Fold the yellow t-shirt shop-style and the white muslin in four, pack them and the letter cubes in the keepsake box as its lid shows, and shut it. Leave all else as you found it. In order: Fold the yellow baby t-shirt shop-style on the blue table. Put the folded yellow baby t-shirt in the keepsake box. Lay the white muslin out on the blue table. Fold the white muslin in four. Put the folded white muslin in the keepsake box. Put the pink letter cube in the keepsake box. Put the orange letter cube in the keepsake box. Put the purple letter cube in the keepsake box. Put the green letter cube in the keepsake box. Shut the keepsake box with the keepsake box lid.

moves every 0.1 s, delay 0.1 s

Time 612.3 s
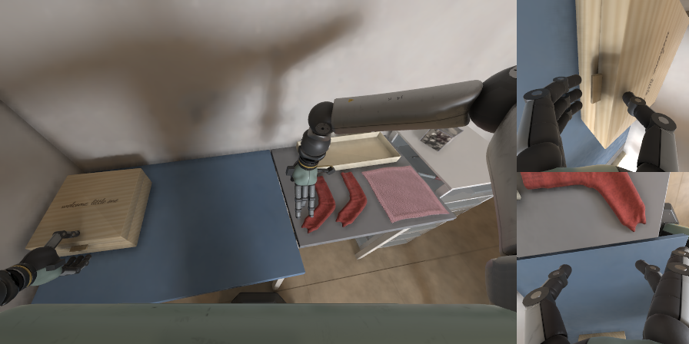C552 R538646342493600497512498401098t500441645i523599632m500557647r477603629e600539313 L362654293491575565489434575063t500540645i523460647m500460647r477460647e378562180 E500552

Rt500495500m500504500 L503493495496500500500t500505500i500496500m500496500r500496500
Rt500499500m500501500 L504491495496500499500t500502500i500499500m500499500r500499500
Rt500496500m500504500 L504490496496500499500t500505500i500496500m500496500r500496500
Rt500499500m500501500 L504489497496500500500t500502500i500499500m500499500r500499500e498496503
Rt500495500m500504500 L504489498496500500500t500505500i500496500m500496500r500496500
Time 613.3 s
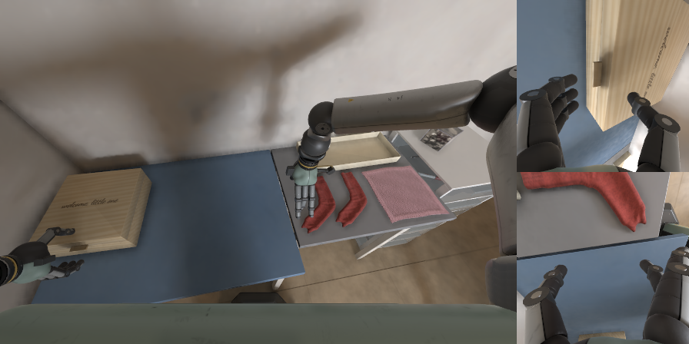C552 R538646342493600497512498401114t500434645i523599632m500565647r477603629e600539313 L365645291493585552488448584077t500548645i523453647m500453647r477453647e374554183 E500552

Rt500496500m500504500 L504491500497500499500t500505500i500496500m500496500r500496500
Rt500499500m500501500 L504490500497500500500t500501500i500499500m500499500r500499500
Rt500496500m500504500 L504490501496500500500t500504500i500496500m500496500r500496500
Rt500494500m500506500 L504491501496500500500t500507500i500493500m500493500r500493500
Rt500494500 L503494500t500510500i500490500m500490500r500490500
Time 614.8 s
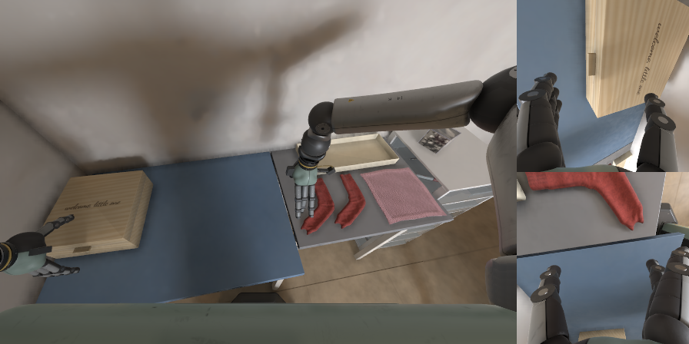C552 R538646342493600497512498401126t500424645i523599632m500574647r477603629e600538312 L367640291493589545487454588126t500575645i523426647m500425647r477426647e372550187 E500552

R501480499e500483500 L501479499e500484501
R501480499e499482501 L501480499e499482501
R501478499e499478501 L501478499e499478501
R501477499e499477500 L501477499e499477501
R501481499e499481500 L501480499e500480501
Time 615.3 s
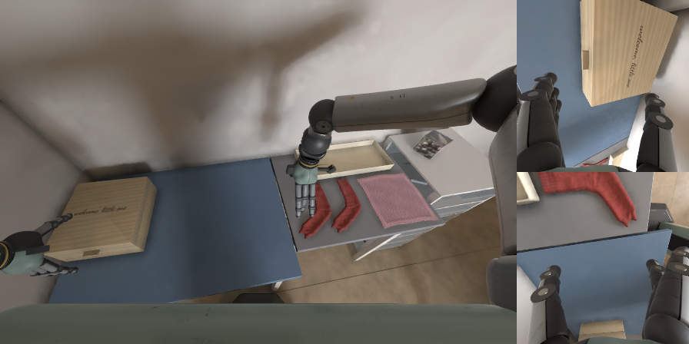C552 R538644342493600497512498401126t500424645i523599632m500574647r477603629e600537312 L367638291493589545487454588126t500576645i523426647m500425647r477426647e372550187 E500552

R501484499e499485501 L501483499e499484502
R501482499e499483501 L501482499e499482502
R501484499e498482501 L501483499e499481502
R501491499e498489501 L501490499e499487502
hold
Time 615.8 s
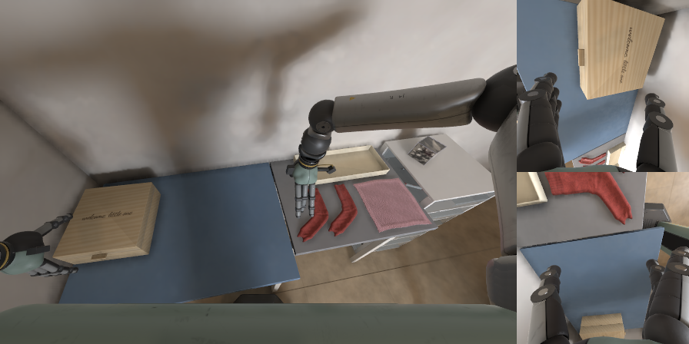C552 R538645342493600497512498401126t500424645i523599632m500574647r477603629e600538312 L367639291493589545487454588126t500576645i523426647m500425647r477426647e372551187 E500552

hold
hold
hold
hold
hold
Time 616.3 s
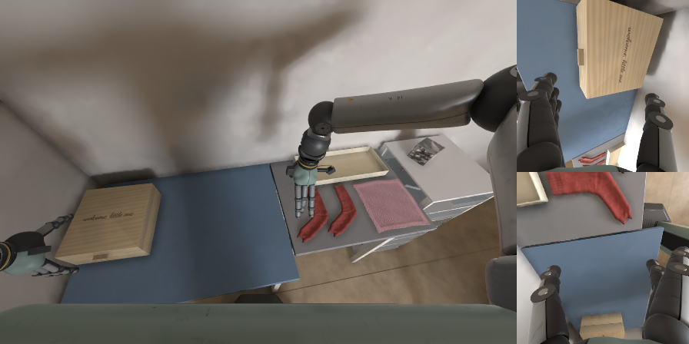C552 R538646342493600497512498401126t500424645i523599632m500574647r477603629e600539312 L367639291493589545487454588126t500576645i523426647m500425647r477426647e372551187 E500552

hold
hold
hold
hold
hold
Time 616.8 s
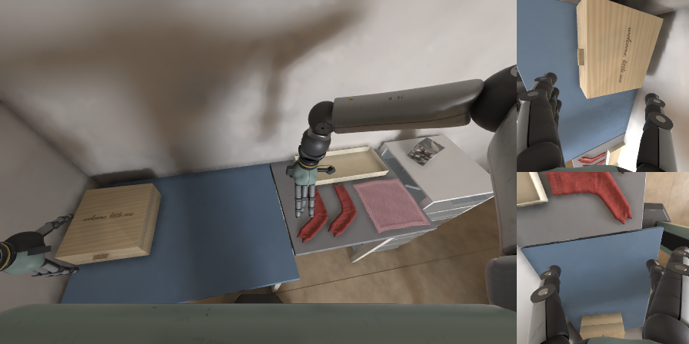C552 R538646342493600497512498401126t500424645i523599632m500574647r477603629e600539312 L367639291493589545487454588126t500576645i523426647m500425647r477426647e372551187 E500552

hold
hold
hold
hold
hold
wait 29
done
